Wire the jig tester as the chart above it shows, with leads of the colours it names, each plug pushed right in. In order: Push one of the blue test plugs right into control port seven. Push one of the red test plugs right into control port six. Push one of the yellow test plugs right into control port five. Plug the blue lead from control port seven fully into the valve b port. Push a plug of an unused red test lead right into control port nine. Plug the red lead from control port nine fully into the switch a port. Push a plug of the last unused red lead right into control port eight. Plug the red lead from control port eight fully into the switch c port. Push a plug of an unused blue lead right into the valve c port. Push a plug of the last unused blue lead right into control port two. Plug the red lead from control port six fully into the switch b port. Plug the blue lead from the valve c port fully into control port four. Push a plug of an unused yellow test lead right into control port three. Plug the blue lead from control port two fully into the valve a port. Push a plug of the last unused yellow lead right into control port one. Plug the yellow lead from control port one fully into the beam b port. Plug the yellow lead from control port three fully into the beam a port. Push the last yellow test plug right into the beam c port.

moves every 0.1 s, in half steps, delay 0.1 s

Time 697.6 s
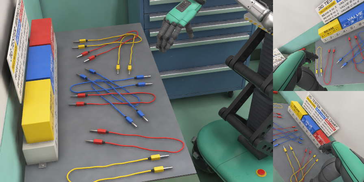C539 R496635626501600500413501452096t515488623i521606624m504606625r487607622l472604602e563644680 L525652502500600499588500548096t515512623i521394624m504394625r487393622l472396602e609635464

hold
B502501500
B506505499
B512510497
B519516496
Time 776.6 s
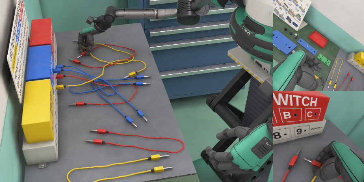C539 R432729612479592468423504563009t515530624i515565626m506543574r490540566l479539560e546677598 L538654395454557568558461572025t515474624i521433626m504433625r488432622l473431609e657606394

Rt500504500i500494500
Rt500504500i501494500
R500500500t500504500i501493500
Rt500501500i500497499
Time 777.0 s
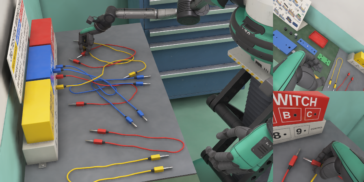C539 R432729612479592468423504563003t515534625i515561626m506543574r490540566l479539560e546677598 L538654395454557568558461572025t515474624i521433626m504433625r488432622l473431609e657606394

Rt500507498i501491497m500500499r500500499l500500499
Rt501513495i502485494m500500497r500500497l500500497
Rt501512496i502487496
Rt501507498i501492498m500500497r500500497
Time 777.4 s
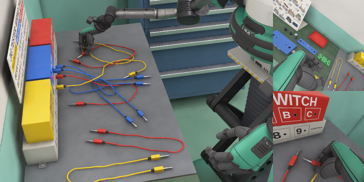C539 R432729612479592468423504563002t515535624i516559626m506544573r490540564l479540558e546677598 L538654395454557568558461572025t515474624i521433626m504433625r488432622l473431609e658606394

Rm500500497r500500497l501501498
Rm500500497l501501498
Rm500500497r500500497l501501498
Ri501493497m500500497r500500497l500500498
Rt501504499i501496499m500500499r500500499l500500499
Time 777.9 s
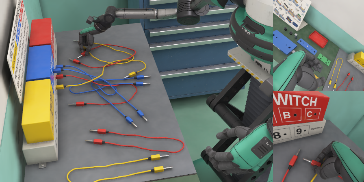C539 R432729612479592468423504563002t515534624i516559626m506544568r490540560l479541555e546677598 L538654395454557568558461572025t515474624i521433626m504433625r488432622l473431609e658606394

Rt500501500i500500501m500500502r500500501l500500501
Rt500499500i500501500m500500502
Rt500498500i500502500
Rt500498500i500502499
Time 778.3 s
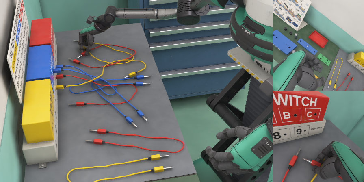C539 R432729612479592468423504563004t515533625i516560627m506544569r490540560l479540555e546677598 L538654395454557568558461572025t515474624i521433626m504433625r488432622l473431609e658606394

Rt500497500i499503500
Rt500494500i499508500m500500502r500500502l500500501
Rt500496500i499508500l500499503
Ri499508499m500500502l500498503
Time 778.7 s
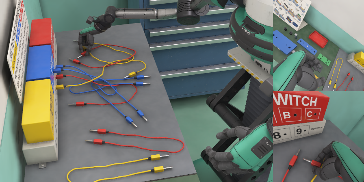C539 R432729612479592468423504563010t515529625i515563626m506544571r490540562l479540556e546677598 L538654395454557568558461572025t515474624i521433626m504433625r488432622l473431609e658606394

Ri499505499m500500502r500500502l500499503
Rt500507500i500496500m500499503r500500503
Ri500497501
hold
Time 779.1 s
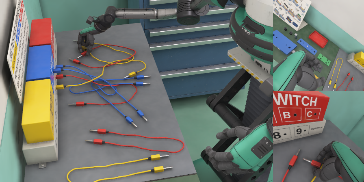C539 R432729612479592468423504563013t515528625i515569625m506544573r490540564l478539559e546677598 L538654395454557568558461572025t515474624i521433626m504433625r488432622l473431609e658606394

Rt500506500i500494500
Rt500505500i501492500
Rt500505500
Rt500501499i500496499
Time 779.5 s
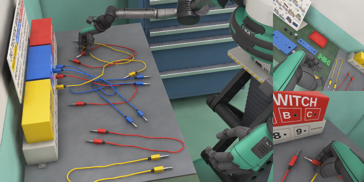C539 R432729612479592468423504563002t515536625i515563626m506543574r490540566l478539559e546677598 L538654395454557568558461572025t515474624i521433626m504433625r488432622l473431609e658606394

Rt501508497i502490497m500500499r500500499l501500499
Rt502515494i503483494m500500497r500500497l501500497
Ri503485495
Rt501509497i501491497m500500497r500500497
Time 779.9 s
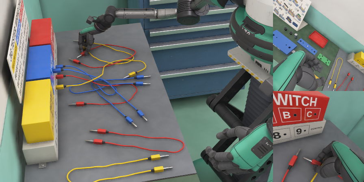C539 R432729612479592468423504563000t515537624i516561626m506543573r490540565l479539558e546677598 L538654395454557568558461572025t515474624i521433626m504433625r488432622l473431609e658606394

Rm500500497r500500497l501500498
Rm500500497l501501498
Rm500500497r500500497l500501498
Rm500500497r500500497l500500498
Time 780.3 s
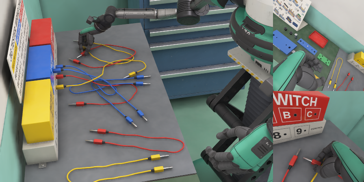C539 R432729612479592468423504563000t515537624i516561626m507543569r491540561l479540555e546677598 L538654395454557568558461572025t515474624i521433626m504433625r488432622l473431609e658606394

R498498500
R487484497500502500500m500500497r500501498l500500498
R473468492500506500500
R468462493500526500500m500500497l500501498e473494490
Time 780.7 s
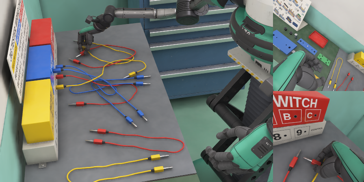C539 R431727612479592468423504564000t515537624i516561626m507543566r491540558l479540553e546677598 L538654395454557568558461572025t515474624i521433626m504433625r488432622l473431609e657606394

R473466498502546501500m500501498r499501499
R488464501504558501500t501510497i501490497m500501498l500501499
R500464500504560501500t502512496i502488496m500501499r499501499
R491474498504560501500t501514495i502486495r500501499
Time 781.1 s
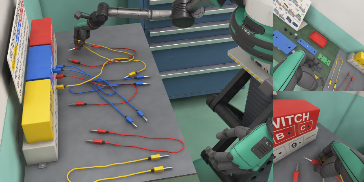C539 R427719612469593480452503587001t515537624i515561626m507545563r490541557l478541551e540678592 L538654395454557568558461572025t515474624i521433626m504433625r488432622l473431609e658606394

R474492496504558501500t502516494i503484494r500502499l500501500
R464510496502546501500t502518494i503483494
R468522495502530500500t502519493i503481493
R483518496
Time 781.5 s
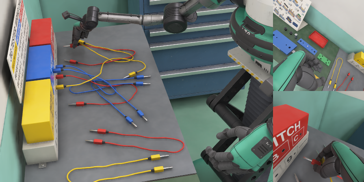C539 R422719613464593492480501598000t515537624i516561626m507545563r490543556l478542551e532677585 L538654395454557568558461572025t515474624i521433626m504433625r488432622l473431609e658606394

R495508497
Rt502516494i503484494
Rt502510497i502489497
Rt501508497i501491497
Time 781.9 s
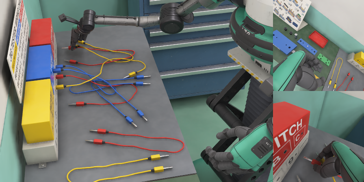C539 R420721612464593493484501599000t515537624i516561626m507545563r490543556l478542551e528676582 L538654395454557568558461572025t515474624i521433626m504433625r488432622l473431609e658606394

hold
hold
hold
hold
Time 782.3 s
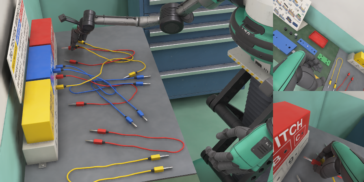C539 R420721612464593493484501599001t515537624i515561625m507545563r490543556l478542551e528676582 L538654395454557568558461572025t515474624i521433626m504433625r488432622l473431609e658606394

R498482500
R496462501
R494440501500502500500
R496434499
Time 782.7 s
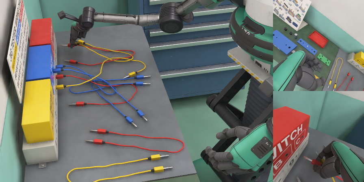C539 R420716612464593493484501599001t515537624i515561625m507545563r490543556l478542551e528675582 L538654395454557568558461572025t515474624i521433626m504433625r488432622l473431609e658606394

R496438499e493484512
R496452499
R496472501
hold
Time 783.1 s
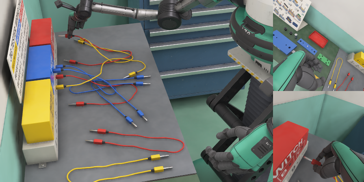C539 R419705612464593494484501599001t515537624i515561625m507545563r490543556l478542551e526673584 L538654395454557568558461572025t515474624i521433626m504433625r488432622l473431609e658606394

R500498500
hold
hold
hold
